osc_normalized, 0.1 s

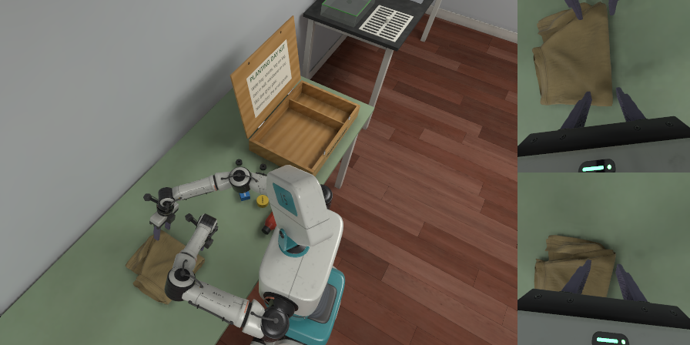R 660 -19 59, 18 19 -96, -14 -97 -22, 61. L 475 15 59, 25 15 -96, -13 -97 -19, 60. Base. Camera -30 551 1621, 22 -54 -81, -92 -38 0

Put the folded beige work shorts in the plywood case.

[0.000, 0.003, -0.013, 0.000, 0.000, 0.000, 0.05, 0.000, 0.000, -0.013, 0.000, 0.000, 0.000, 0.06, 0.000, 0.000, 0.000]
